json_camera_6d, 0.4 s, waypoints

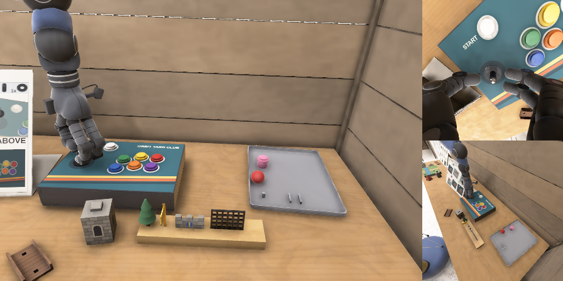R -322 35 692, -4 88 47, 75 33 -57, 42, tips 0 -33 159, 15 32 160, -15 31 160. Base. Camera 443, 3 -88 -47
{"arm": {"position": [-0.322, 0.035, 0.692], "rotation": [0.658, -0.331, 0.676, 0.752, 0.331, -0.570], "gripper": 0.042, "thumb": [0.000, -0.033, 0.159], "index": [0.015, 0.032, 0.160], "middle": [-0.015, 0.031, 0.160]}, "base": [0.000, 0.000, 0.000]}

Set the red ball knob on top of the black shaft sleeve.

{"arm": {"position": [-0.321, -0.006, 0.669], "rotation": [0.657, -0.331, 0.677, 0.753, 0.331, -0.569], "gripper": 0.042, "thumb": [0.000, -0.034, 0.159], "index": [0.015, 0.032, 0.160], "middle": [-0.015, 0.032, 0.160]}, "base": [0.000, 0.000, 0.000]}
